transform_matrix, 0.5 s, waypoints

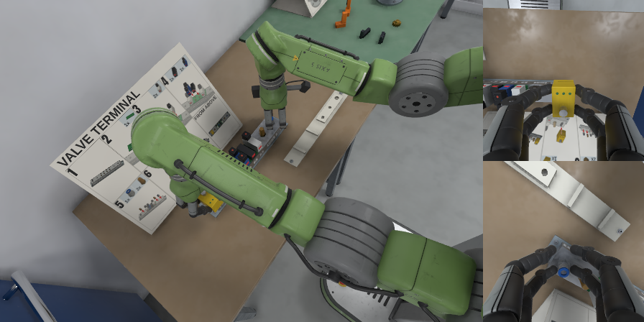R 540 -42 55, 0 0 -100, -58 81 0, 20, tips 18 -18 147, 18 18 147, -18 18 146, -18 -18 146. L 512 264 133, 0 0 -100, -1 100 0, 28, tips 18 22 146, 18 -22 145, -18 -22 146, -18 22 146. Base. Camera 228 330 699, 42 -28 -86, -77 -61 -18
right matrix: -0.811 -0.585 -0.003 0.540 -0.585 0.811 0.001 -0.042 0.002 0.002 -1.000 0.055; gripper: 0.020; thumb: 0.018 -0.018 0.147; index: 0.018 0.018 0.147; middle: -0.018 0.018 0.146; ring: -0.018 -0.018 0.146
left matrix: -1.000 -0.013 -0.003 0.512 -0.013 1.000 -0.001 0.264 0.003 -0.001 -1.000 0.133; gripper: 0.028; thumb: 0.018 0.022 0.146; index: 0.018 -0.022 0.145; middle: -0.018 -0.022 0.146; ring: -0.018 0.022 0.146
base: 0.000 0.000 0.000

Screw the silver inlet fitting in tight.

right matrix: 0.173 -0.985 -0.002 0.558 -0.985 -0.173 0.002 -0.048 -0.002 0.001 -1.000 0.055; gripper: 0.019; thumb: 0.018 -0.017 0.147; index: 0.018 0.017 0.146; middle: -0.018 0.018 0.147
left gripper: 0.013; thumb: 0.018 0.000 0.138; index: 0.019 0.010 0.130; middle: -0.017 0.010 0.131; ring: -0.017 -0.010 0.131
